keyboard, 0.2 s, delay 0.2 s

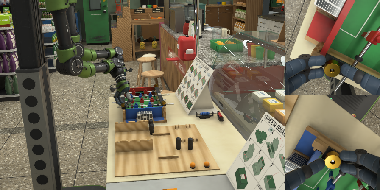R -132 670 1891, 0 100 0, -69 0 72, 23, tips 0 -20 130, 12 19 131, -12 19 131. L -161 671 2250, 0 100 0, 46 0 -89, 24, tips 0 22 129, 12 -19 131, -12 -20 131. Base. Camera 1559, -1 31 95, 100 4 0

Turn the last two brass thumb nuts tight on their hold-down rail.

R> q23 z2 thumb 0 -1 0 L> q23
